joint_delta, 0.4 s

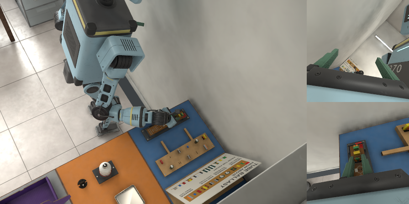R joints -14 13 43 118 -123 68 -42, 303 -488 844, 71 12 -69, 16 -99 0, 21. L joints -23 9 -6 128 -50 54 -73, 253 93 1030, 45 -75 49, -83 -14 54, 110. Torso joints 495. Base. Camera -294 -1039 2464, 28 37 -88, 92 -38 13

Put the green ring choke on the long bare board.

R500499499496500497497510 B500500500
